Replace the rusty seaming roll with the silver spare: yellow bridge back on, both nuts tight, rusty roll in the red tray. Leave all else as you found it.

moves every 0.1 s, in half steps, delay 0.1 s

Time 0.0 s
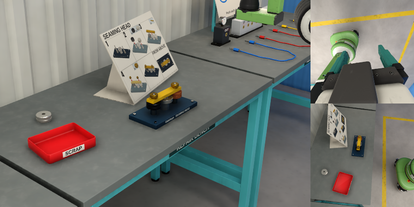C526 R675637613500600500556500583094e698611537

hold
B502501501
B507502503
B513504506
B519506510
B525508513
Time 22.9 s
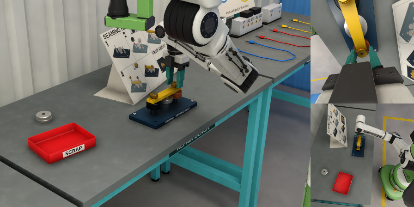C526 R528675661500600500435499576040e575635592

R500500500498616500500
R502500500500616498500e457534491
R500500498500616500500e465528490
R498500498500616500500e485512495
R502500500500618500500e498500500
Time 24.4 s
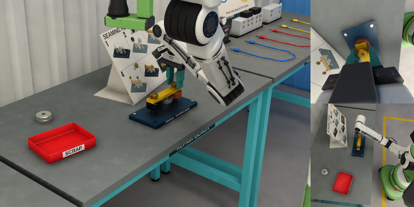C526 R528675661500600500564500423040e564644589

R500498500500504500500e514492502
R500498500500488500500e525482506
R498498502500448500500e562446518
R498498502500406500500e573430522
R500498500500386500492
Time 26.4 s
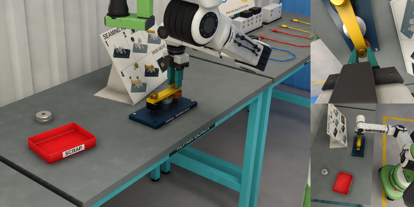C526 R528675660500600500420500560029e585620596

R502498502500390500500e502496502
R500496502500390500500e500500500
R500496502502390500500e504492503
R500496502502390500500e500498500
R500496502502402500500e500498500
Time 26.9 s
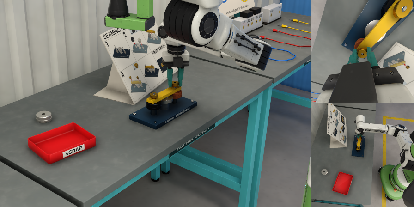C526 R528674660500600500407500464029e585619597

R500496502500440500500e498502500
R500496502500476500500
hold
hold
R500490500502516500500e497510495
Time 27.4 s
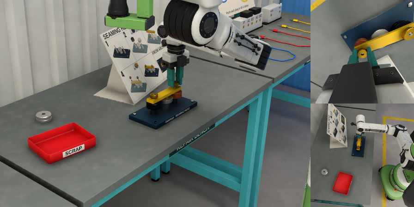C526 R528674661500600500420500440029e585620597

R500482502502536500500
R500470502500564500500
R503462507500588500500
R510466514502602500500e484520499
R515478519500606500500e478526500
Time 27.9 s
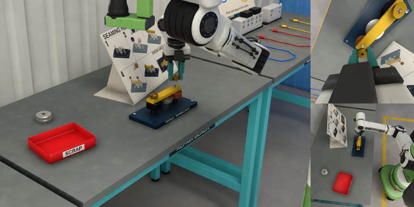C526 R529667662500600500401500488029e584622596

R522490526500608500500e475524502
R527498533500608500500e475520504
R529510535500608500500e475518504
R530518537500608500500e473518506
R529522533500608500500e471522503
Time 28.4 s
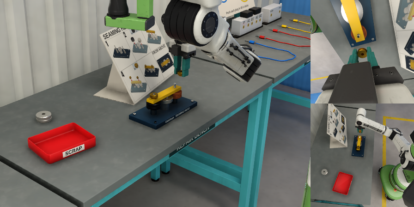C526 R536668671500600500444500583029e576629597

R524522528500608500500e469522503
R520526526500608498500e467522503
R520530526500608498500e467520503
R520534526500608500500e467520501
R519534523502608500500e483508503
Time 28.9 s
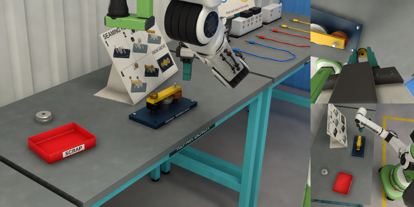C526 R542674677500600500530500595029e569633598

R517536521500608498500e487504504
R517536519500602498500e479508505
R514548516500576500500
R512556514502544500500
R509554509502520500500
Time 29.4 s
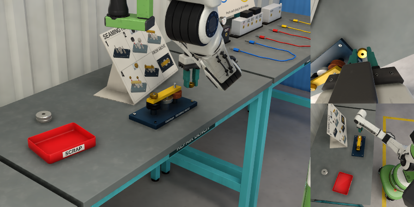C526 R546688683500600500592500539029e562636599

R503544505
R500530502
R500518500
R500508500
R500506500500500500515
